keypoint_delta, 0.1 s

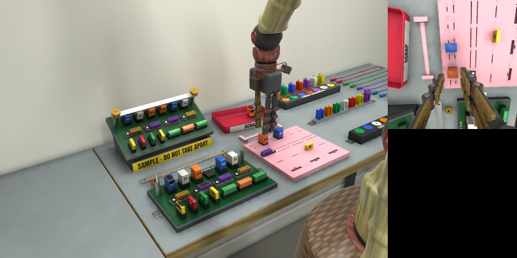R 191 502 982, 0 100 0, 51 0 -86, 36. Base. Camera 589, -3 46 89, 100 6 0

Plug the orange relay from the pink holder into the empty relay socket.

R499503500501500498500499498 B500500500
